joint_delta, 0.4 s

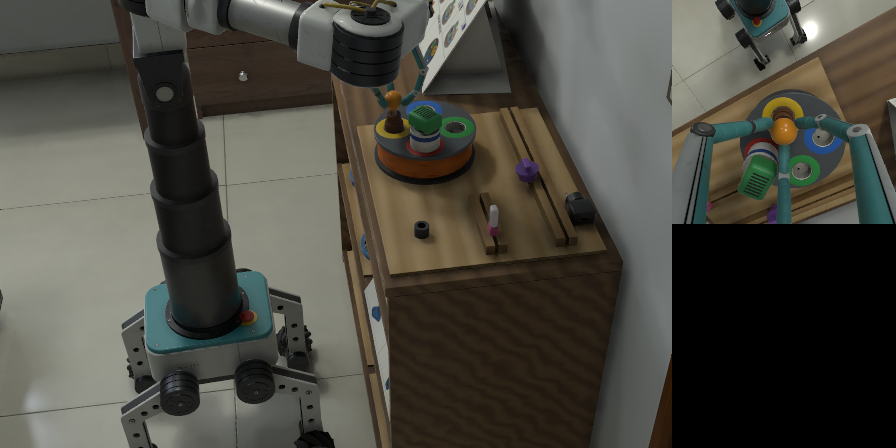R joints 84 44 -92 110 -96 86 -142, 432 -107 142, 0 1 -100, 88 48 0, 30, tips 0 -22 199, 19 11 199, -18 11 199. Torso joints 448. Base. Camera 113 -1674 1174, 9 76 -64, 99 -16 -5

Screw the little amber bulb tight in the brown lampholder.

R500505500498500500493485t500511497i486491495m512493496 B500500500
